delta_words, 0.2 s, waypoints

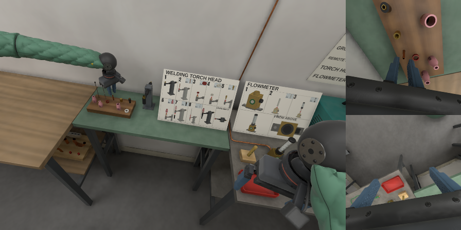R 254 392 121, 0 100 0, -92 0 38, 110. L -303 656 764, -8 99 7, -63 0 -78, 19. Base. Camera 1604, 7 73 68, 100 -10 0

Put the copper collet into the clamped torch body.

R right 0 L left 1 down 18 away 1 B500500500
